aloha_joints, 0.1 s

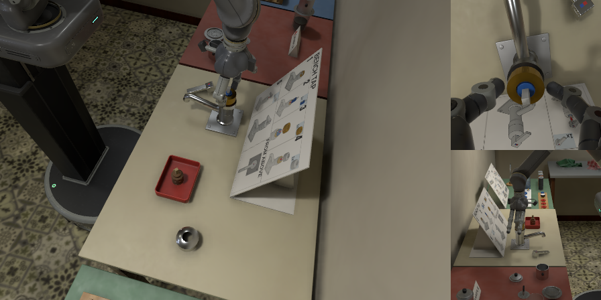R joints -10 35 -8 104 -6 48 -91, 603 36 138, 0 0 -100, 23 97 0, 58, tips 0 -42 175, 30 124 157, 0 40 178, -30 125 157. Torso joints 856. Camera 695 -588 786, -7 54 -84, 97 24 8
[-0.173, 0.618, -0.136, 1.813, -0.099, 0.833, -1.586, 0.38, 0.000, -0.042, 0.175, 0.030, 0.124, 0.157, 0.000, 0.040, 0.178, -0.030, 0.125, 0.157, 0.856]

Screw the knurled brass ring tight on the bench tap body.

[-0.065, 0.613, -0.001, 1.815, -0.214, 0.828, -1.992, 0.38, 0.000, -0.041, 0.175, 0.030, 0.124, 0.157, 0.000, 0.039, 0.178, -0.030, 0.124, 0.157, 0.856]
